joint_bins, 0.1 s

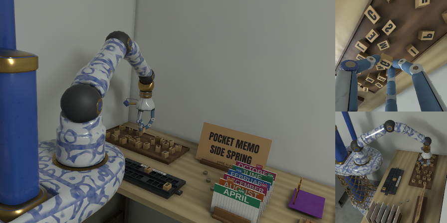R joints -23 59 -12 67 11 55 1, 629 158 84, 1 -3 -100, 99 16 1, 21, tips 0 -34 146, 9 5 147, -8 5 147. Torso joints 590. Base. Camera -536 -602 611, 84 46 -30, 51 -86 10

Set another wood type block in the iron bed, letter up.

121 116 123 155 131 116 128 10 128 128 128 128 128 128 128 128 128 128 128 128 128
